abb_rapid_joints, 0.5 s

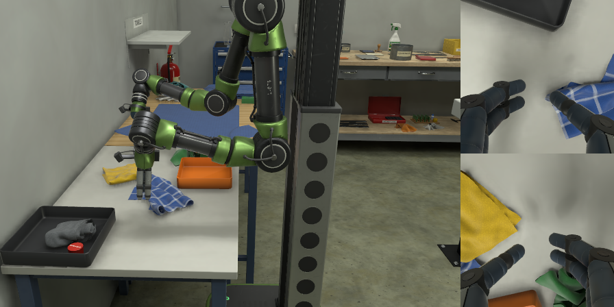R joints 22 11 94 42 -109 90, 511 -322 106, 0 0 -100, -18 -98 0, 30, tips 0 -24 145, 12 23 147, -12 23 147. L joints 4 -13 120 41 -95 103, 401 167 111, 9 -1 -100, 17 -98 3, 29, tips 0 24 145, 12 -23 147, -12 -23 146. Torso joints 699. Base. Camera 141 1305 686, 0 -93 -37, -100 -1 1
T_ROB_R: MoveAbsJ [22.2,11.0,93.7,41.7,-108.7,90.4], vmax, fine, tool0;
T_ROB_R: g_MoveTo 30.1;
T_ROB_R: Set_thumb [0.0,-24.2,145.4];
T_ROB_R: Set_index [11.5,22.8,146.7];
T_ROB_R: Set_middle [-11.5,23.2,146.7];
T_ROB_L: MoveAbsJ [3.9,-13.3,120.4,41.0,-95.2,102.8], vmax, fine, tool0;
T_ROB_L: g_MoveTo 29.5;
T_ROB_L: Set_thumb [0.0,23.9,145.5];
T_ROB_L: Set_index [11.5,-22.7,146.5];
T_ROB_L: Set_middle [-11.5,-22.6,146.3];
Set_torso [699.2];
Set_base [0.0,0.0,0.0];

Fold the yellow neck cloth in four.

T_ROB_R: g_MoveTo 30.3;
T_ROB_R: Set_thumb [0.0,-24.5,145.5];
T_ROB_R: Set_index [11.5,22.7,146.7];
T_ROB_R: Set_middle [-11.5,23.4,146.9];
T_ROB_L: MoveAbsJ [-7.1,-8.8,115.7,37.1,-88.0,113.9], vmax, fine, tool0;
T_ROB_L: g_MoveTo 29.8;
T_ROB_L: Set_thumb [0.0,24.2,145.5];
T_ROB_L: Set_index [11.5,-23.4,146.3];
T_ROB_L: Set_middle [-11.5,-22.9,146.4];
Set_base [-0.1,0.0,0.0];
